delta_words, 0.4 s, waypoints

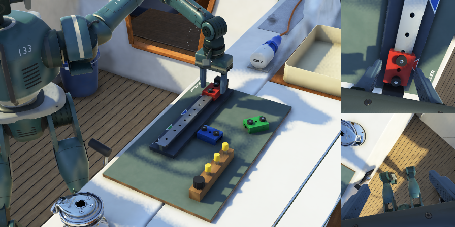R -461 612 894, 0 100 0, -96 0 -29, 110. L 115 889 1367, 1 100 0, -85 1 53, 60. Base. Camera 956, -2 59 81, 100 3 0

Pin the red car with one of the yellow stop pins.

R right 0 L right 2 up 41 near 57 tipaway 0 close 26
